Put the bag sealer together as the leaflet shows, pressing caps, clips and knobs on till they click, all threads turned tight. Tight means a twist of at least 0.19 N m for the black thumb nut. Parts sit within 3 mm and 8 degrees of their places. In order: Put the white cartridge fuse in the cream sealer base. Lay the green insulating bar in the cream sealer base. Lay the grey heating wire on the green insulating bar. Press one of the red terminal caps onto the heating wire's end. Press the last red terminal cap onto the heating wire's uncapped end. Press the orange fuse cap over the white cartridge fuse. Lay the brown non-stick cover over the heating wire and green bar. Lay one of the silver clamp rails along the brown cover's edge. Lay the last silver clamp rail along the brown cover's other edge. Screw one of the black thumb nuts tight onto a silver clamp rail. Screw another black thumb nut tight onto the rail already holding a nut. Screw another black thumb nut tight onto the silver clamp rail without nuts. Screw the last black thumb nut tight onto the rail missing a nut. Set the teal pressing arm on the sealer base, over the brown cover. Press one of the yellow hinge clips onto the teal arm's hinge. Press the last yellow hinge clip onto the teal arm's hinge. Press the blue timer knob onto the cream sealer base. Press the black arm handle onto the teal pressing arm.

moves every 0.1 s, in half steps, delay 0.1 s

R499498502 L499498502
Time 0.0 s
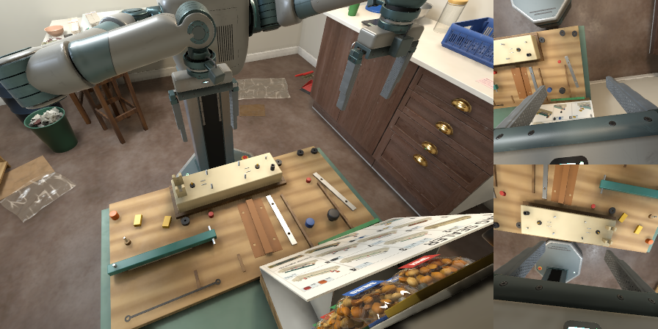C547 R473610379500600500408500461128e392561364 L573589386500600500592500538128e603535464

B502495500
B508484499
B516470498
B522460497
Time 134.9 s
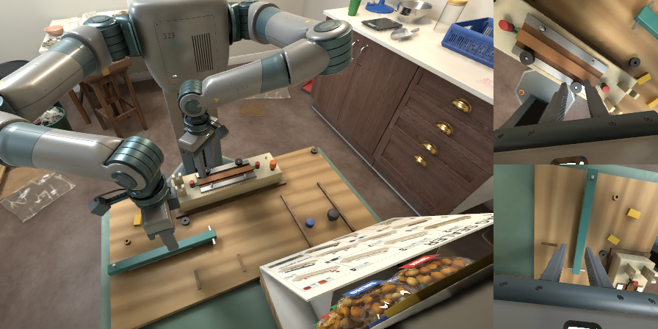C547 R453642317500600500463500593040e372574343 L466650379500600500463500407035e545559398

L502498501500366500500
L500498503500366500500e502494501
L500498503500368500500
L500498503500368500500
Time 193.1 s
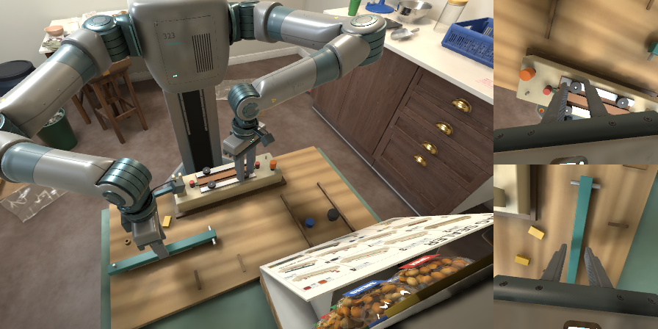C547 R444655318500600500537500407039e363587346 L497650375500600500444500417035e570560414

L500500503500368500500e498494499
L500500503500368500500
L500498503500366500500
L500498503500366500500e498496499
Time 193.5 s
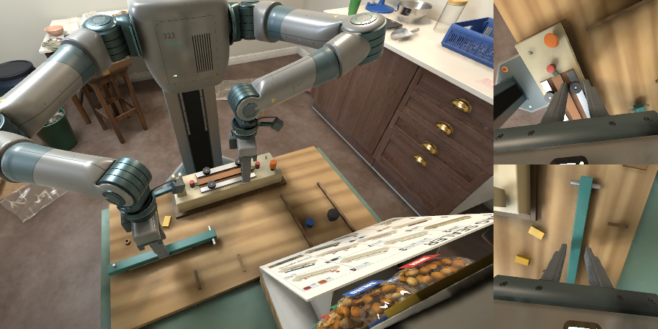C547 R444655318500600500537500407039e363587346 L497650375500600500523500403035e570559414

L500498503500366500500
L500498503500366500500e498494499
L499498502499366502500
L500498503499366502500e496492499
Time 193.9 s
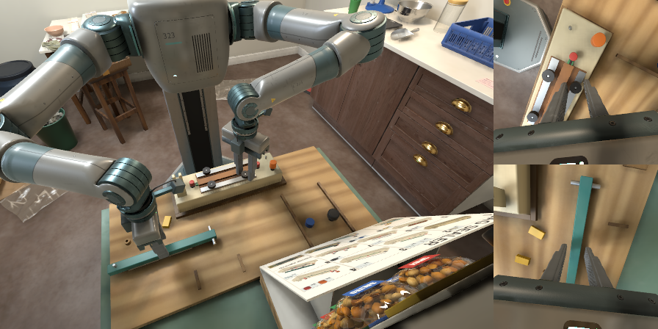C547 R444655318500600500537500407039e363587346 L497650375500600500587500451035e569558413

L500498503500368500500
L500498503502368501500
L499498502502366501500
L502498501499366502500e500498500
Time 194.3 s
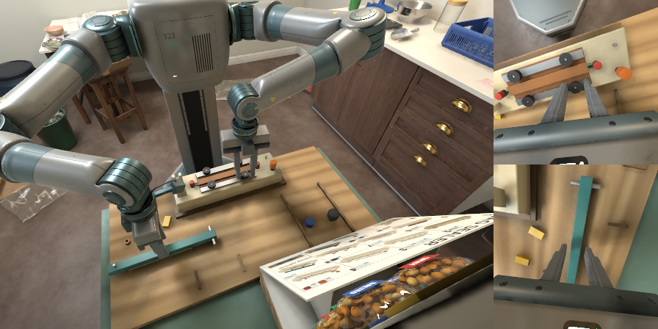C547 R444655318500600500537500407039e363587346 L497650375500600500595500532035e569557413

L502498501500366500500
L500498503500374500500e494488498
L500500503500412500500
L500498503500464500465
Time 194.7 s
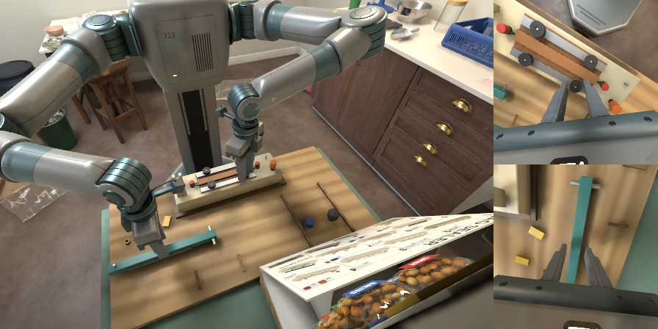C547 R444655318500600500537500407039e363587346 L497650375500600500541500591035e568556413

L500498503500534500500
L500498503500588500500
L500498503500622500500
L500498503500632500500e503510500
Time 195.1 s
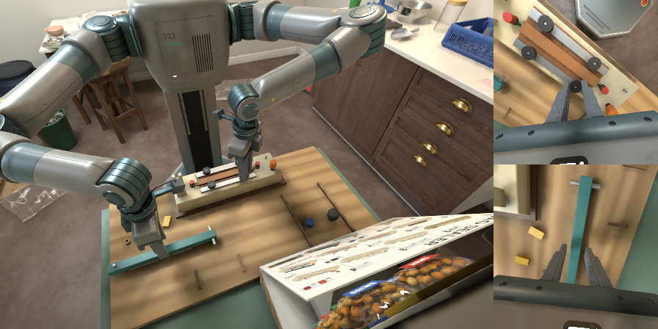C547 R444655318500600500537500407039e363587346 L497650375500600500546500589024e568556413

L500498503500634500500
L499498504500634500500
L499498504500634500500e504510501
L500498503500634500500
